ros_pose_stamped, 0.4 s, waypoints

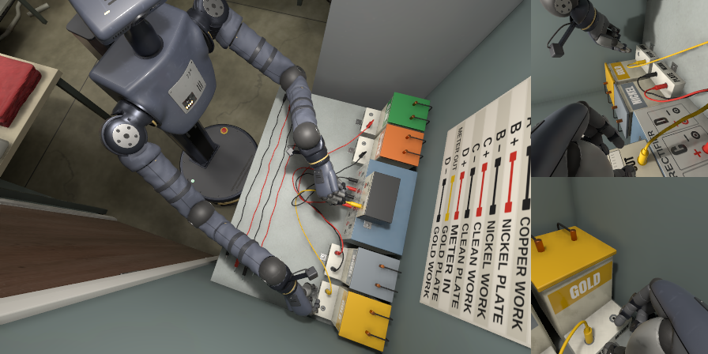R 752 -358 102, 44 31 -84, 61 -79 2, 11, tips 15 28 124, 15 65 125, 6 44 74, -10 40 66, -21 39 59. L 679 -54 214, 80 18 -57, -22 97 0, 12, tips 15 -28 124, 15 -67 125, 6 -44 74, -10 -41 65, -21 -39 59. Base. Camera 573 -275 975, -17 20 -97, 88 48 -5
right_pose: {position: {x: 0.7516, y: -0.3584, z: 0.1020}, orientation: {x: -0.907, y: -0.313, z: -0.269, w: 0.080}}
right_gripper: {position: 0.0115}
right_thumb: {thumb_x: 0.0149, thumb_y: 0.0280, thumb_z: 0.1242}
right_index: {index_x: 0.0150, index_y: 0.0652, index_z: 0.1250}
right_middle: {middle_x: 0.0064, middle_y: 0.0438, middle_z: 0.0742}
right_ring: {ring_x: -0.0100, ring_y: 0.0399, ring_z: 0.0657}
right_little: {little_x: -0.0215, little_y: 0.0388, little_z: 0.0595}
left_pose: {position: {x: 0.6785, y: -0.0542, z: 0.2138}, orientation: {x: -0.100, y: 0.879, z: 0.052, w: 0.463}}
left_gripper: {position: 0.0119}
left_thumb: {thumb_x: 0.0150, thumb_y: -0.0282, thumb_z: 0.1242}
left_index: {index_x: 0.0148, index_y: -0.0665, index_z: 0.1250}
left_middle: {middle_x: 0.0064, middle_y: -0.0437, middle_z: 0.0742}
left_ring: {ring_x: -0.0098, ring_y: -0.0406, ring_z: 0.0649}
left_little: {little_x: -0.0215, little_y: -0.0392, little_z: 0.0588}
base: {forward: 0.0000, left: 0.0000, turn_left: 0.000}

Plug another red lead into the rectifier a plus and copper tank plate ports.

right_pose: {position: {x: 0.7069, y: -0.3587, z: 0.1088}, orientation: {x: -0.887, y: -0.441, z: -0.133, w: -0.037}}
right_gripper: {position: 0.0121}
right_thumb: {thumb_x: 0.0149, thumb_y: 0.0281, thumb_z: 0.1242}
right_middle: {middle_x: 0.0063, middle_y: 0.0438, middle_z: 0.0742}
right_ring: {ring_x: -0.0101, ring_y: 0.0398, ring_z: 0.0656}
right_little: {little_x: -0.0210, little_y: 0.0388, little_z: 0.0592}
left_pose: {position: {x: 0.6463, y: 0.0172, z: 0.1865}, orientation: {x: -0.236, y: 0.854, z: 0.124, w: 0.447}}
left_gripper: {position: 0.0125}
left_thumb: {thumb_x: 0.0147, thumb_y: -0.0286, thumb_z: 0.1240}
left_index: {index_x: 0.0145, index_y: -0.0663, index_z: 0.1250}
left_middle: {middle_x: 0.0064, middle_y: -0.0436, middle_z: 0.0743}
left_ring: {ring_x: -0.0099, ring_y: -0.0406, ring_z: 0.0657}
left_little: {little_x: -0.0212, little_y: -0.0393, little_z: 0.0592}
base: {forward: 0.0001, left: 0.0000, turn_left: 0.000}
